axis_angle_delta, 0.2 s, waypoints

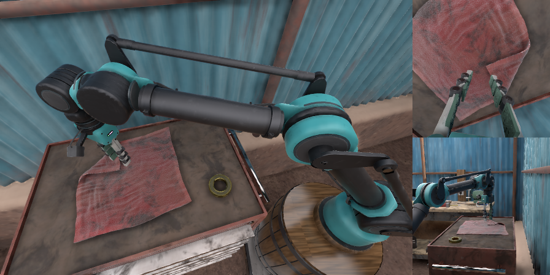R 375 761 70, 0 -1 -100, 45 90 -1, 42. Camera 62 498 537, 63 -3 -78, -5 -100 0

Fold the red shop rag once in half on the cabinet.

position: -0.5 2.6 -1.8; rotation: 0.67 0.07 -0.74 0.6
